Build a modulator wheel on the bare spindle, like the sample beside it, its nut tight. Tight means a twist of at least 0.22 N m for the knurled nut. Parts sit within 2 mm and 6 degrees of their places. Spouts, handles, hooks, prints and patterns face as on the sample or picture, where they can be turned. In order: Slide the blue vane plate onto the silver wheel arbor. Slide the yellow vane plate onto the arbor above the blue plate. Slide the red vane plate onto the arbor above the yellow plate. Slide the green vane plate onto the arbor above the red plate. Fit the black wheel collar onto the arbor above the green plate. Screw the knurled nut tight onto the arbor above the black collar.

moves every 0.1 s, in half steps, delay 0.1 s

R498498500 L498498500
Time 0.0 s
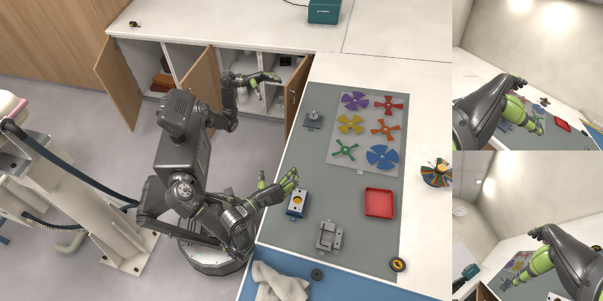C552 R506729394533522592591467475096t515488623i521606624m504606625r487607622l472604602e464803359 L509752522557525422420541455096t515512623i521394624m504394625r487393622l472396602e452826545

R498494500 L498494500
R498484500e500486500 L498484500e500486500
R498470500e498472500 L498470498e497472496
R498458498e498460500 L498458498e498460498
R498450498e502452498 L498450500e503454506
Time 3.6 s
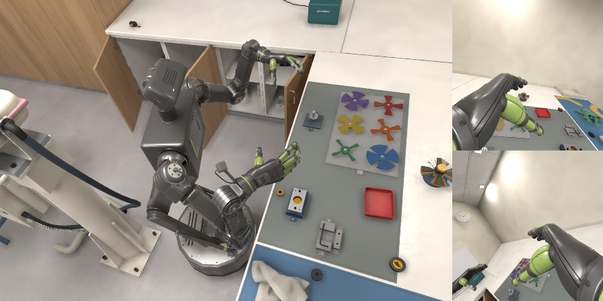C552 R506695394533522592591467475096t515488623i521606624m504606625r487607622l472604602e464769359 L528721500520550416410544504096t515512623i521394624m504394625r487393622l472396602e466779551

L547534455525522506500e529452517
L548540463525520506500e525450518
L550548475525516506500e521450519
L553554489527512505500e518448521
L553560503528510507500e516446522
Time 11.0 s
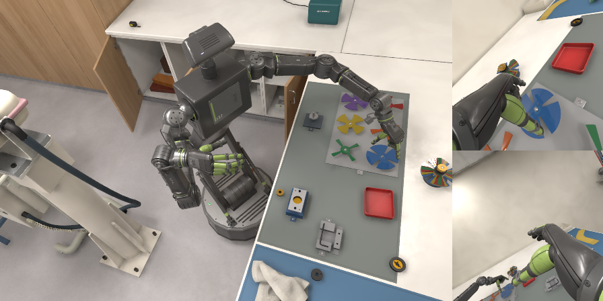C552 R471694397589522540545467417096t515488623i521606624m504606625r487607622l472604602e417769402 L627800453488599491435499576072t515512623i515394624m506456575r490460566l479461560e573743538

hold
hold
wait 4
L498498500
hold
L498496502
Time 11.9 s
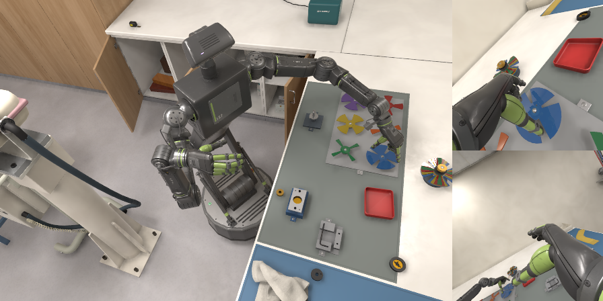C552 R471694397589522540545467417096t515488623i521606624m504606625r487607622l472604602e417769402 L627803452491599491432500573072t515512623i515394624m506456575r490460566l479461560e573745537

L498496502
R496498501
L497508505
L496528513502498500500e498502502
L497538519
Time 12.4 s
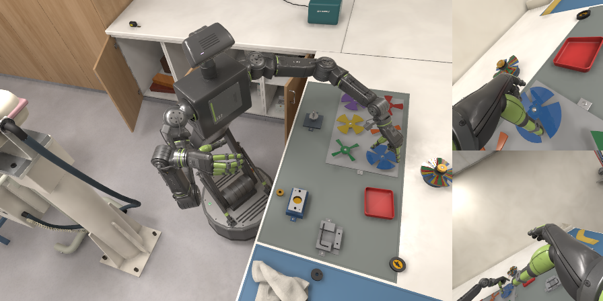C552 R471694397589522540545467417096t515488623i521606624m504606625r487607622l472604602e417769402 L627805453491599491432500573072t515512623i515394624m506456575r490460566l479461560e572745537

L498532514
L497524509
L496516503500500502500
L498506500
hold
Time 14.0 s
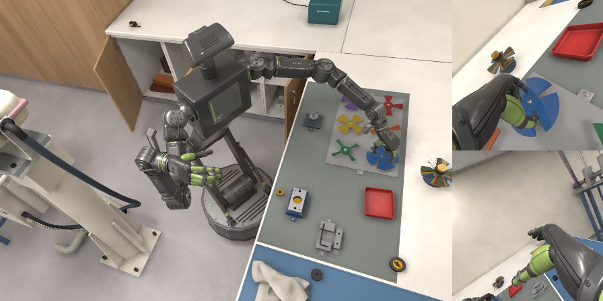C552 R457694387595522524530467410096t515488623i521606624m504606625r487607622l472604602e407768401 L627813455490599492431499573040t515492624i515418625m506456575r490460566l479461560e572747537

Li500512500
Lt500489500i500512500
Li500513500
L498496500i501507500
L498488500i501510499
L498478500i501511499
L498458502
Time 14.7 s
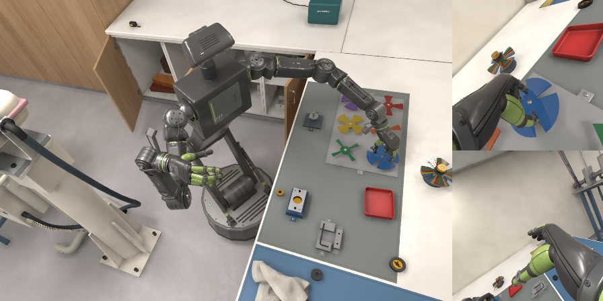C552 R457695387595522524530467410096t515488623i521606624m504606625r487607622l472604602e407768401 L627812455490599492431499573037t514491625i515421627m506456575r490460566l479461560e572747537

R496498503 L498448502t501501500
L498464500
L498486500t501501500
Lt500493500i501508498m500500499l500500499
Lt500486499i501513497m500500497r500500497l500500498
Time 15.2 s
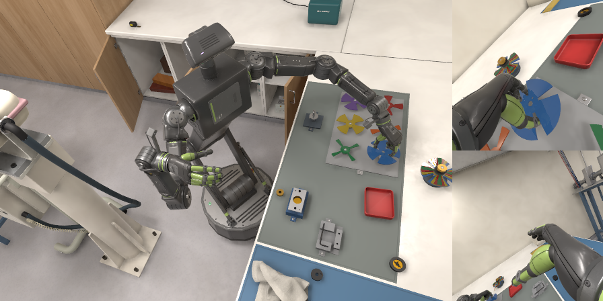C552 R457694388595522524530467410096t515488623i521606624m504606625r487607622l472604602e407768401 L627804455490599492431499573040t515497625i515425626m506456574r490460566l479461560e573744539

Lt501481499i502517496l501500497
Lm500500497r500500497
R494498503 Lt501483499m500500497r500500497l501500497
R494496503 Li502515497m500500497r500500497
hold
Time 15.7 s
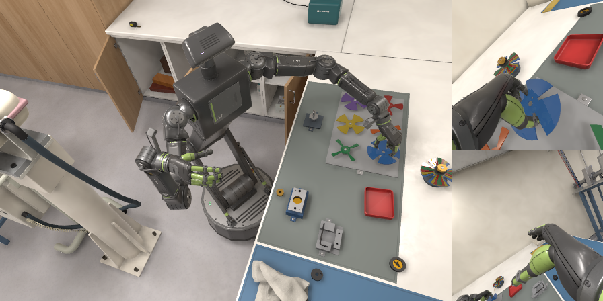C552 R457694388595522524530467410096t515488623i521606624m504606625r487607622l472604602e407768401 L627804455490599492431499573035t515493624i515428625m506456570r490460563l479461557e573744539

Lt501483499i502516497m500500497r500500497l500500498
hold
Lm500500497r500499497l500500498
L484488515500502498500
L462474539500506498500t501482499i502516496m500500497l500499498
L444464561500508500500
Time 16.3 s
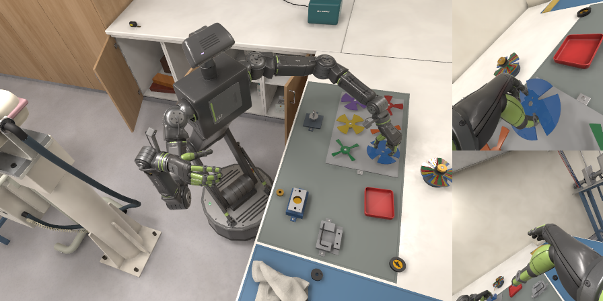C552 R457694387595522524530467410096t515488623i521606624m504606625r487607622l472604602e407768401 L626804456490599492432499573034t515492624i516429626m506456565r491460558l479461553e573744541

L433458570502510500500i501516496m500499498r499499499l500499499
L430458575502512500500
L428466575500512500500
L426476576500512500500r500498499l500499499
L426486578502512500500
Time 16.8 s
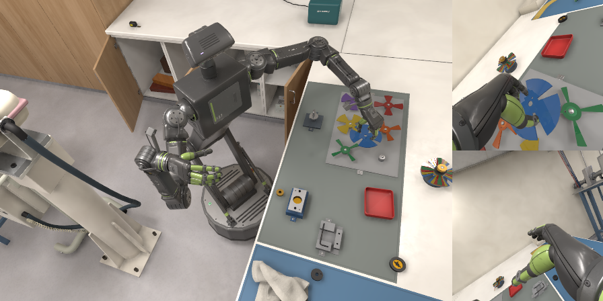C552 R457694388595522524530467411096t515488623i521606624m504606625r487607622l472604602e407768401 L607794477491599493440500580034t515492624i515429625m506455563r490459557l479460551e566734572

L425494580502512500500
L424498578502512502500
L425500580502512502500
L425500580502512500500e439462571
L426498578500512500500
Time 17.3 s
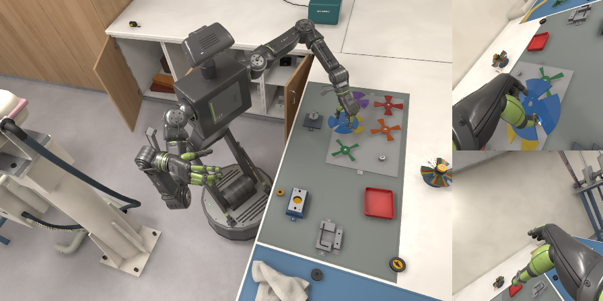C552 R457694388595522524530467411096t515488623i521606624m504606625r487607622l472604602e407768401 L587793499491600496449499586034t515492624i515429625m506455563r490457556l478459551e552723593

L426498578500512500500
L426502578502510500500
L431500571502510500500
L443502559502508500500e437472533
L460506541500506500500
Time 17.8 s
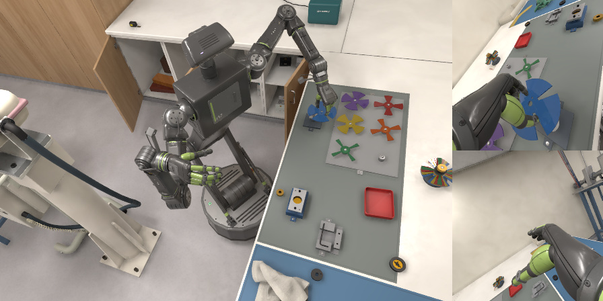C552 R457694388595522524530467411096t515488623i521606624m504606625r487607622l472604602e407768401 L569793518492600497457499590034t515492624i515429625m506455563r490457556l478459551e535714605

L478510524500504502500
L490514510
L496512503
L500504500
hold
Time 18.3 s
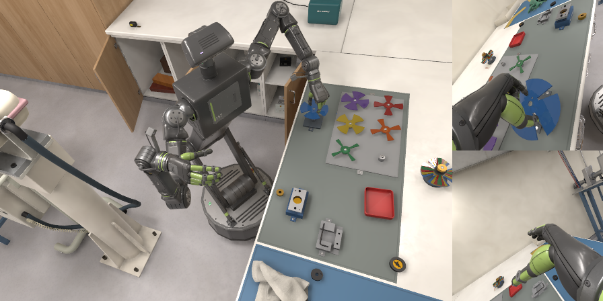C552 R457694388595522524530467411096t515488623i521606624m504606625r487607622l472604602e407768401 L563796524491600498459499591034t515492624i515429625m506455563r490457556l478459551e530712607

hold
L500500500500502500500
L500502498500504498500
L500504498
L500506500
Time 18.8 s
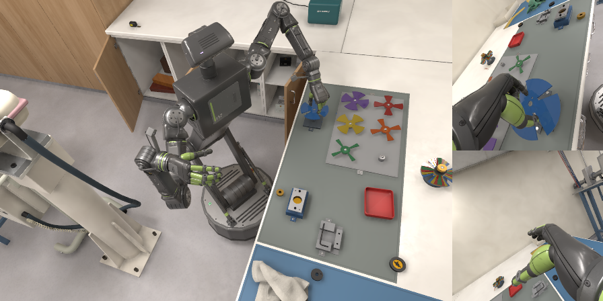C552 R457694388595522524530467411096t515488623i521606624m504606625r487607622l472604602e407768401 L563797524492600498461499592034t515492624i515429625m506455563r490457556l478459551e530712607

L498508500
L498510500
hold
hold
L498498500
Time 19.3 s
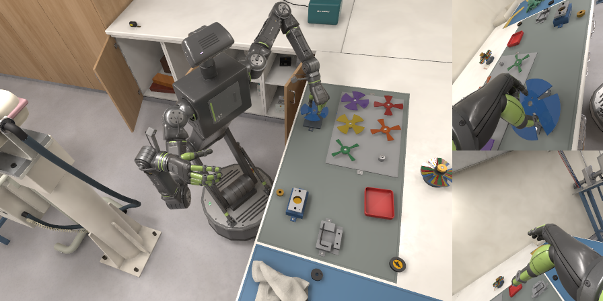C552 R457694388595522524530467411096t515488623i521606624m504606625r487607622l472604602e407768401 L563799524492600498461499592034t515491624i515429625m506455563r490457556l478459551e532712607

hold
L498500500
L498508502500500502500
L498518502
L498522500
L498522500
L498526500
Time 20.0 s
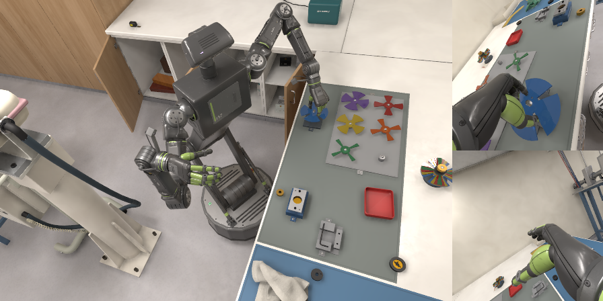C552 R457694388595522524530467411096t515488623i521606624m504606625r487607622l472604602e407768401 L563802524491600498461499592033t515491624i515431625m506455563r490457556l478459551e533713606

L500522500
L498514500
L498506500
hold
hold
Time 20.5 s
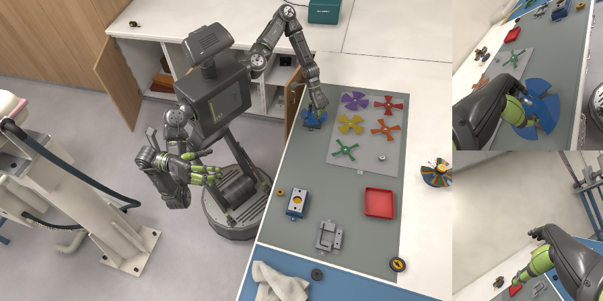C552 R457694388595522524530467411096t515488623i521606624m504606625r487607622l472604602e407768401 L563808524491600498461498592033t515491625i515431625m506455563r490457556l478459551e537715604

Lt501485498i503516496l500499500
hold
Lt501486498
Lt500494500i500505500m500500502r500501502l500501501
Lt500509501i499485502m500502507r500501504l501502505
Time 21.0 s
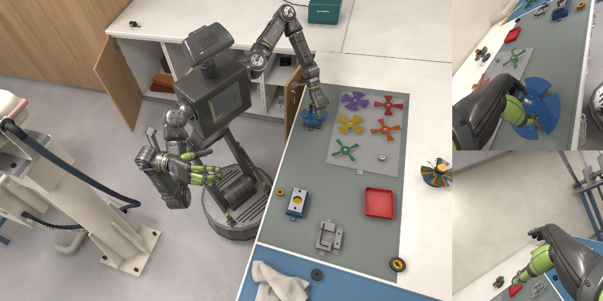C552 R457694388595522524530467411096t515488623i521606624m504606625r487607622l472604602e407768401 L563808524491600498461499592027t515486624i516432625m506455563r490457556l478458551e537715604

Lt500518500i500473501m500500508r500502508l501502506
Lt500521499i500469498m500500509l501502507
Lt500522498i501474496m500500506r500501505
Lt500518497i500489498
Lt500512497i500500501m500500501r500500502l500500501
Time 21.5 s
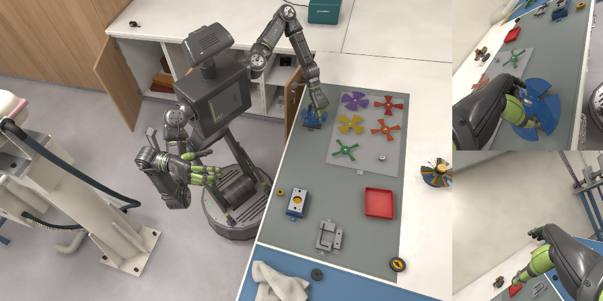C552 R457694388595522524530467410096t515488623i521606624m504606625r487607622l472604602e407768401 L563808524491600498461498592060t515503625i515399625m506456573r490460564l479461559e537715604

Lt500503499i500505501
Lt500495501i500504501
L500498500t500493502
hold
Li500501500
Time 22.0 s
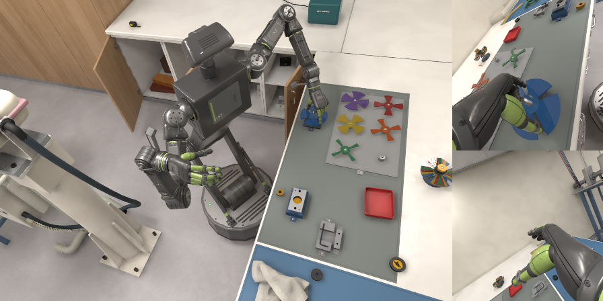C552 R457694388595522524530467411096t515488623i521606624m504606625r487607622l472604602e407768401 L563808524491600498461498592065t515508624i515400625m506456574r490460566l479461560e537715604

hold
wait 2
L498496500
L498486500
L498474500
L498458500e476492512
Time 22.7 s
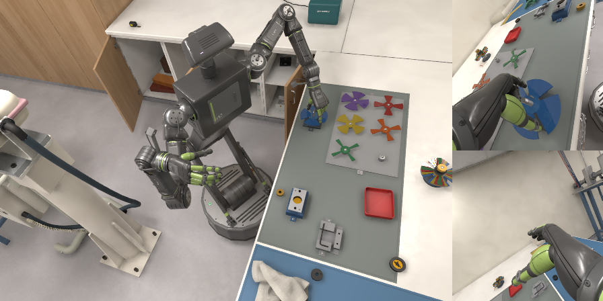C552 R457694388595522524530467411096t515488623i521606624m504606625r487607622l472604602e407768401 L563806524491600498461498592062t515506624i515401625m506456574r490460566l479461560e536714604

L498444500e468492516
L498436500
L498438500
L498462500
hold
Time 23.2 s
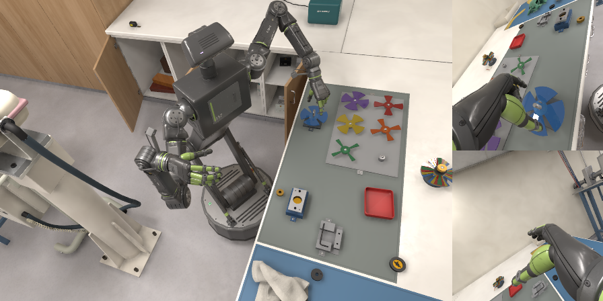C552 R457694388595522524530467411096t515488623i521606624m504606625r487607622l472604602e407768401 L563791524491600498461499592062t515506624i515401625m506456574r490460566l479461560e528711608

L500498498
hold
B500500499
B496504493
B490510480
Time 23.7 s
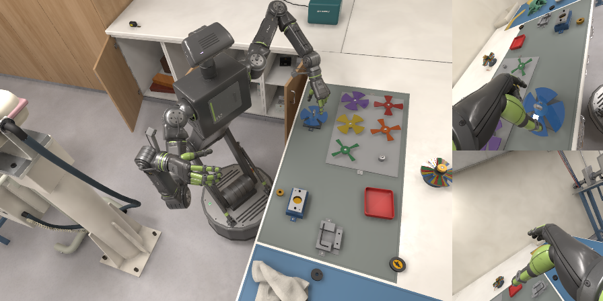C552 R457694388595522523530467410096t515488623i521606624m504606625r487607622l472604602e407768401 L563791524491600498461498592062t515506624i515401625m506456574r490460566l479461560e527711608

B483518465
B478525453
B473531443
L505500507 B470535435
B468537429
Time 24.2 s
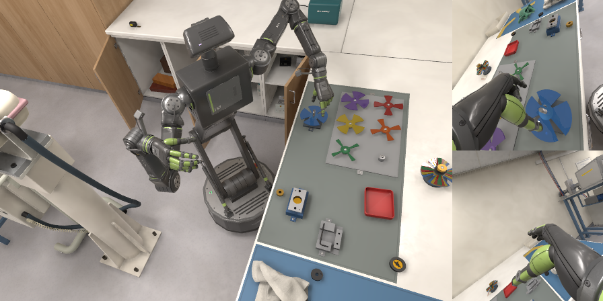C552 R439694405597522507514467407096t515488623i521606624m504606625r487607622l472604602e394768422 L567791521491600499477498597062t515506624i515401625m506456574r490460566l479461560e543711610

B467538428
R500500498 B468538430
B470535434
B473531440
B477526450
